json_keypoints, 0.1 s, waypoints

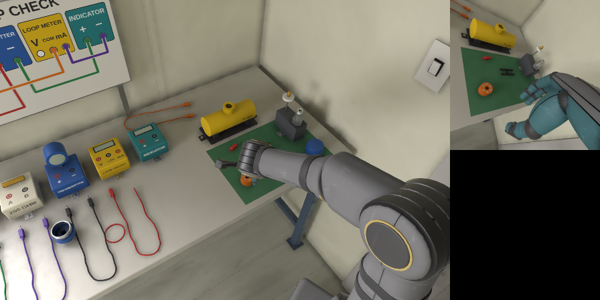R 384 -236 204, 1 0 -100, 24 -97 0, 42, tips 13 12 104, 18 67 105, 3 66 105. Base. Camera 169 212 882, 37 -52 -77, -81 -59 0
{"arm": {"points": [383.6, -236.1, 324.3, 376.9, -205.6, 204.4, 391.7, -265.7, 204.2], "thumb": [12.8, 12.1, 104.3], "index": [17.8, 66.9, 105.5], "middle": [3.4, 66.5, 105.4]}, "base": [0.0, 0.0, 0.000]}

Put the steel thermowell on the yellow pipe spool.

{"arm": {"points": [382.5, -235.7, 325.1, 375.8, -205.2, 205.2, 390.5, -265.2, 205.0], "thumb": [12.9, 11.9, 104.3], "index": [17.7, 66.1, 105.6], "middle": [3.4, 66.5, 105.9]}, "base": [18.8, -16.5, -0.034]}
